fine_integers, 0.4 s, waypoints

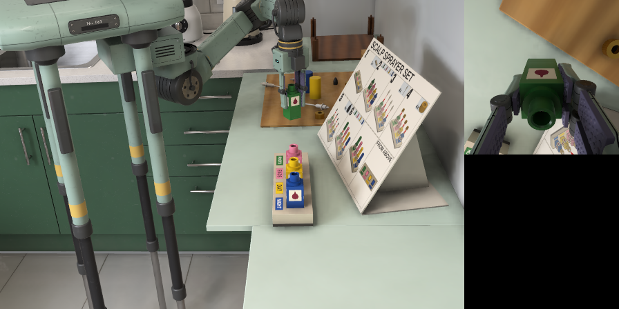R 475 -241 997, 0 1 -100, 100 4 0, 35. Base. Camera -245 -1577 1585, 33 83 -44, 91 -40 -7
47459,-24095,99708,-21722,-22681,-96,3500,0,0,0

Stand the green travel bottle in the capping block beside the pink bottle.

39841,-38316,101300,-25434,-18457,-47,0,0,5,0
